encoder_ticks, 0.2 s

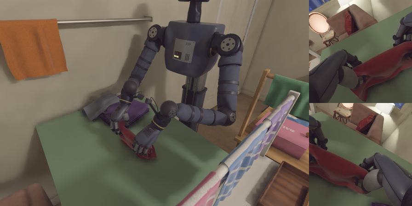R joints 25 14 -40 102 8 -80 54, 544 -40 897, 0 24 -97, 99 -12 -3, 15, tips 17 34 123, 21 63 125, 4 64 125, -13 60 122, -28 61 109. L joints 25 20 -30 100 25 -73 32, 560 96 897, -6 -24 -97, -99 12 3, 15, tips 17 -33 124, 21 -63 125, 4 -63 125, -13 -59 123, -28 -59 109. Torso joints 770. Base. Camera 918 458 1441, -66 -54 -53, -64 76 3
2338,2204,1598,3210,2144,1141,2667,15,17,34,123,21,63,125,4,64,125,-13,60,122,-28,61,109,2331,2271,1704,3182,2332,1213,2410,15,17,-33,124,21,-63,125,4,-63,125,-13,-59,123,-28,-59,109,770,0,0,2048

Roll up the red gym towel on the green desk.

2336,2205,1596,3197,2185,1116,2671,0,16,44,120,21,57,123,4,61,124,-13,58,121,-28,61,109,2332,2271,1701,3168,2355,1173,2412,1,17,-44,120,21,-55,123,5,-60,124,-13,-57,122,-27,-59,109,770,0,0,2048
